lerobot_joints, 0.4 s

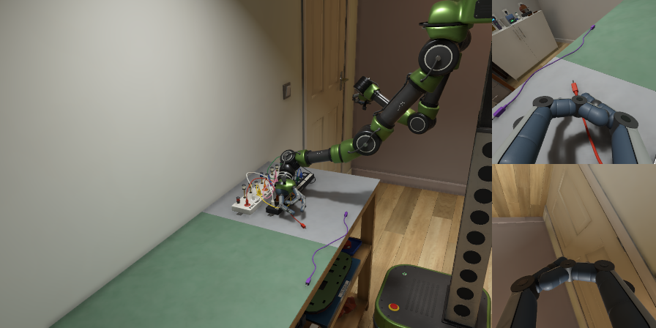R joints 15 7 114 -56 -102 -37, 533 -502 1064, 56 -65 -52, 83 48 28, 0, tips 0 -18 146, 12 -22 97, -12 20 146. L joints 4 28 47 -54 -80 -165, 514 422 851, -67 55 -50, 74 58 -35, 0, tips 0 18 145, 12 21 97, -12 -20 146. Torso joints 685. Base. Camera -47 1650 1624, 50 -78 -39, -86 -51 -7
{"right_j1.pos": 14.9, "right_j2.pos": 7.1, "right_j3.pos": 113.5, "right_j4.pos": -55.6, "right_j5.pos": -101.9, "right_j6.pos": -37.4, "right_grip.pos": 0, "right_thumb_x.pos": 0.0, "right_thumb_y.pos": -17.5, "right_thumb_z.pos": 145.9, "right_index_x.pos": 11.5, "right_index_y.pos": -21.8, "right_index_z.pos": 97.5, "right_middle_x.pos": -11.5, "right_middle_y.pos": 19.7, "right_middle_z.pos": 146.4, "left_j1.pos": 3.9, "left_j2.pos": 27.9, "left_j3.pos": 47.0, "left_j4.pos": -54.1, "left_j5.pos": -80.0, "left_j6.pos": -164.6, "left_grip.pos": 0, "left_thumb_x.pos": 0.0, "left_thumb_y.pos": 17.7, "left_thumb_z.pos": 145.3, "left_index_x.pos": 11.5, "left_index_y.pos": 21.3, "left_index_z.pos": 97.3, "left_middle_x.pos": -11.5, "left_middle_y.pos": -19.8, "left_middle_z.pos": 146.3, "t1.pos": 684.5, "forward.pos": 0.0, "left.pos": 0.0, "turn_left.pos": 0.0}

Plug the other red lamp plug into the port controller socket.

{"right_j1.pos": 14.9, "right_j2.pos": 7.1, "right_j3.pos": 113.6, "right_j4.pos": -55.7, "right_j5.pos": -101.9, "right_j6.pos": -37.4, "right_grip.pos": 0, "right_thumb_x.pos": 0.0, "right_thumb_y.pos": -17.6, "right_thumb_z.pos": 145.9, "right_index_x.pos": 11.5, "right_index_y.pos": -21.2, "right_index_z.pos": 97.0, "right_middle_x.pos": -11.5, "right_middle_y.pos": 20.3, "right_middle_z.pos": 146.6, "left_j1.pos": 6.4, "left_j2.pos": 23.3, "left_j3.pos": 52.2, "left_j4.pos": -54.5, "left_j5.pos": -77.9, "left_j6.pos": -166.8, "left_grip.pos": 0, "left_thumb_x.pos": 0.0, "left_thumb_y.pos": 17.6, "left_thumb_z.pos": 145.3, "left_index_x.pos": 11.5, "left_index_y.pos": 21.4, "left_index_z.pos": 97.8, "left_middle_x.pos": -11.5, "left_middle_y.pos": -19.7, "left_middle_z.pos": 146.5, "t1.pos": 684.5, "forward.pos": 0.0, "left.pos": -0.1, "turn_left.pos": 0.0}
